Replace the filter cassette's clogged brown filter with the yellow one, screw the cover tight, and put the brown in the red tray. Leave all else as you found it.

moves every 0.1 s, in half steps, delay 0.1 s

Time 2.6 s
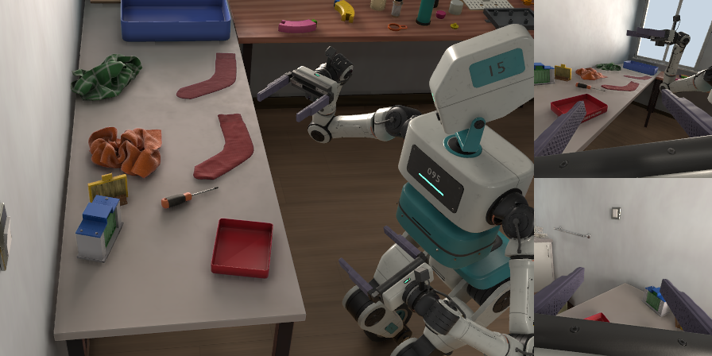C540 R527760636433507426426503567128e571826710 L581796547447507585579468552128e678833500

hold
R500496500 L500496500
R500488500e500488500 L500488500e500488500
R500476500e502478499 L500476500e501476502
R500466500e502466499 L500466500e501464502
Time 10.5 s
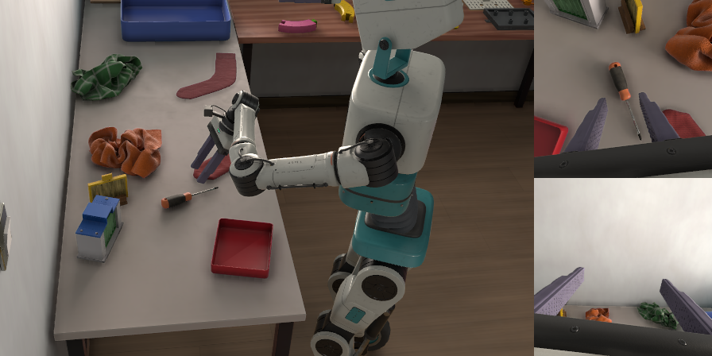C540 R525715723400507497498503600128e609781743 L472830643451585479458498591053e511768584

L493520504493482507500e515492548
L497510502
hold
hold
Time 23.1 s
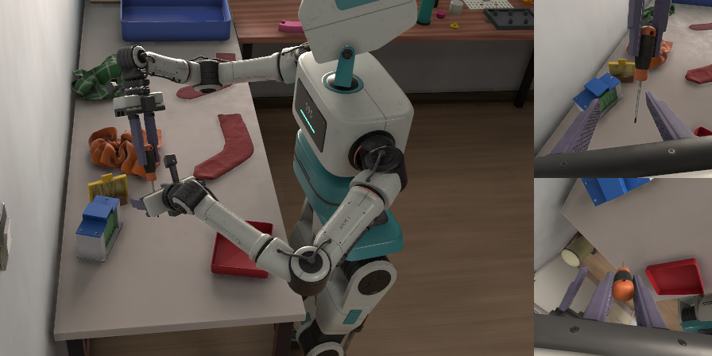C540 R443783601518586453554531578031e475760681 L443794578451564560573492567076e537761495

R443492563531432544500e486402497 L420560543484444487500
R443492563533430540500e490408488 L421558540485442491500
R447492561534432533500e496420483 L426554536488444493500
R453490552531438525500e501432483 L435546533491452497500
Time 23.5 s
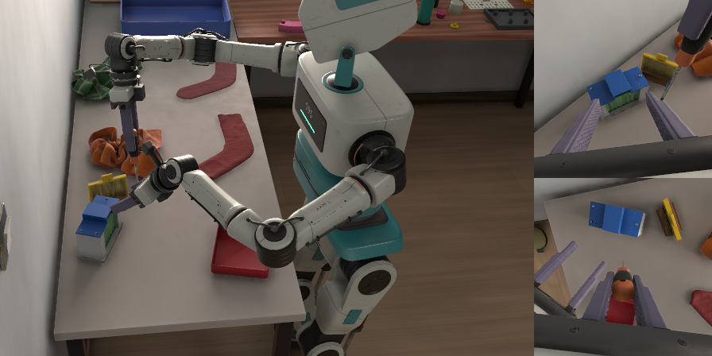C540 R430781615507599484498516599031e473740679 L426807588438573529539495592076e520760514

R463490538525452517500 L453536526492462498500
R474494526517468511500 L470524517493472500500
R487496516510480505500 L484516508496484501500
L493506504
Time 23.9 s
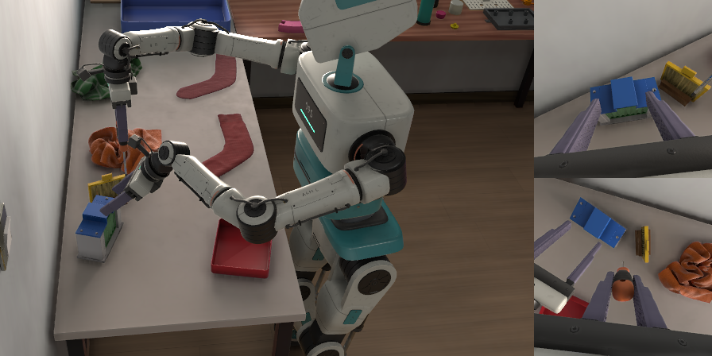C540 R424780622500600500470500595031e473733675 L418812592434574512518500598076e514761528

hold
L500500500500500500500
hold
R500500500 L496504501
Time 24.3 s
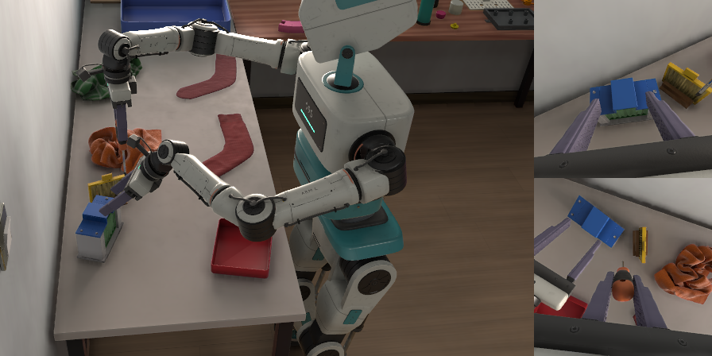C540 R424780622500600500469500595031e473733675 L418813592434574512518500598076e514761529

L489510502
L481522503
L470534505500498500500
L467536507
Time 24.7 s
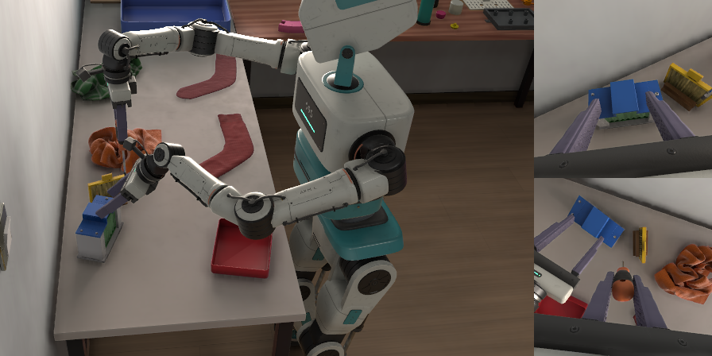C540 R424780622500600500470500595031e473733675 L414817593434575511517500599076e513763534

L470534505
L478526503
L487514502
L494506502
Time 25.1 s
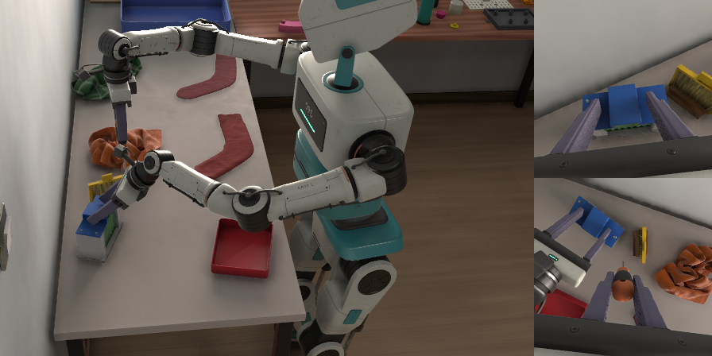C540 R424780622500600500470500595031e473733675 L409823594434575511517500599076e512765540

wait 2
L500500500
hold
L500500500500500500493
hold
L500500500500500500493
hold
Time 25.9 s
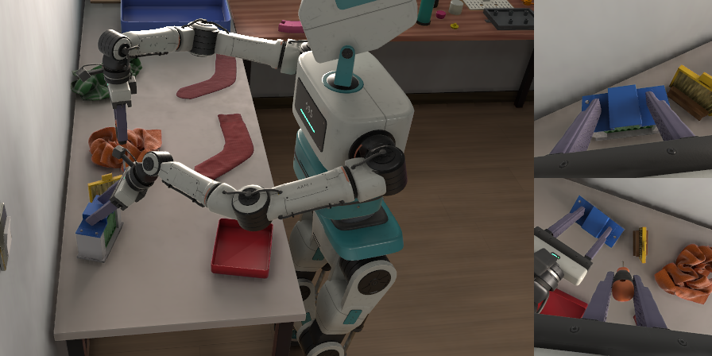C540 R424780622500600500470500595031e473733675 L408823594434575511517500599076e512765541

hold
L501500502500500500493
hold
L500500500500500500493
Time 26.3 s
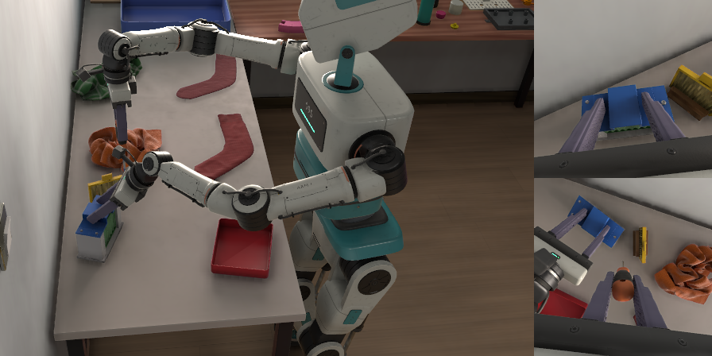C540 R424780622500600500470500595031e473733675 L408824594434575511517500599062e512765541

hold
L500500500500500500493
hold
L502498499500500500493
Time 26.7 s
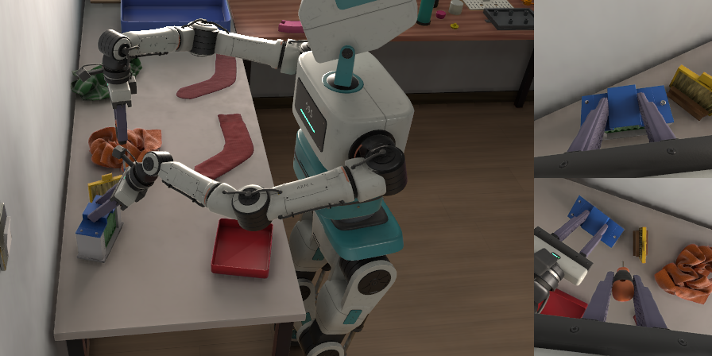C540 R424780622500600500470500595031e473733675 L408824594434575511517500599048e512765541

hold
L500500500500500500493
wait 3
R499500496 L503498498
R498500489 L507498496
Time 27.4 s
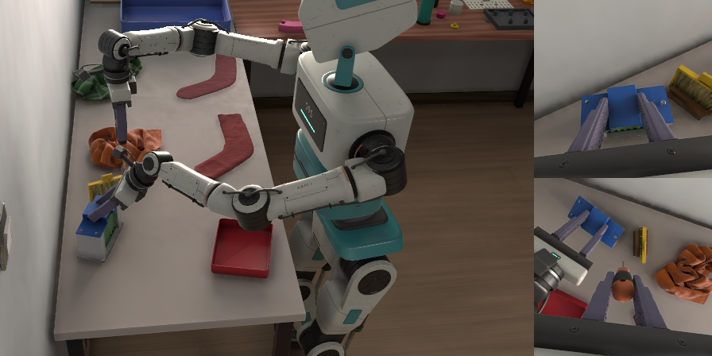C540 R424780622500600500470500595031e473733675 L408824594434575511517500599048e512765540

R499502479 L513500491
R497504473 L518500488
R495506467 L523500485
R495506463 L526500485
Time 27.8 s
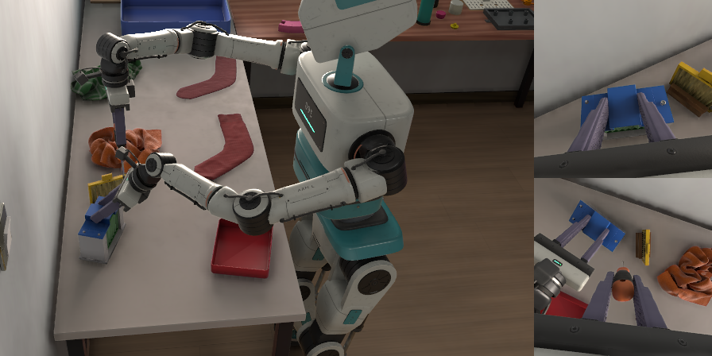C540 R423781617501600500470500595031e473733669 L411824592434574511517500599048e513766535

R494506461499500503500 L525500486
R495504463 L518500488
R495504467 L513500491
R496504472 L510500493
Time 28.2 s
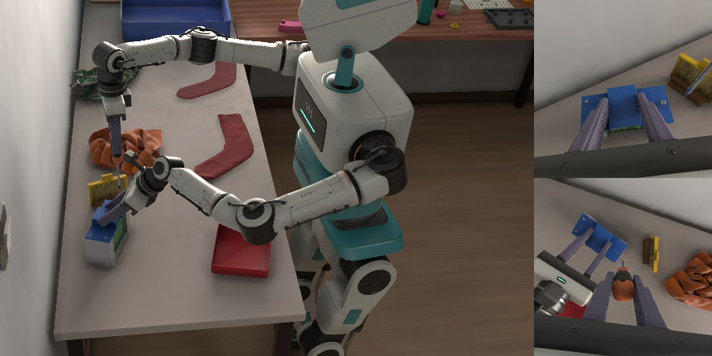C540 R422783609500600500470500595031e473733661 L416824589434574511517500599048e515766530

R497502478
R498500487
R498500494
hold
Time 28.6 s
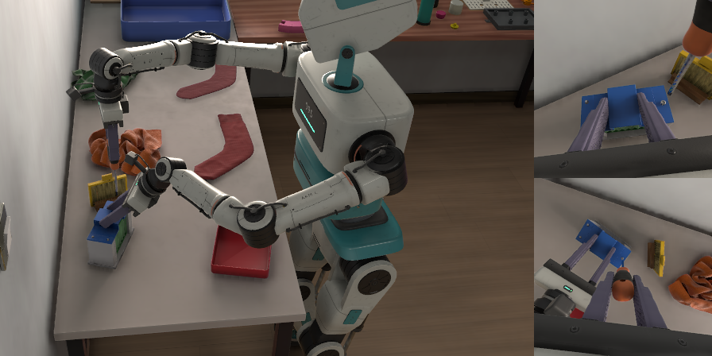C540 R421783605500600500470500595031e473733657 L417824589434574511517500599048e515766529

hold
hold
R500498500500510500500
R500498500500524500500
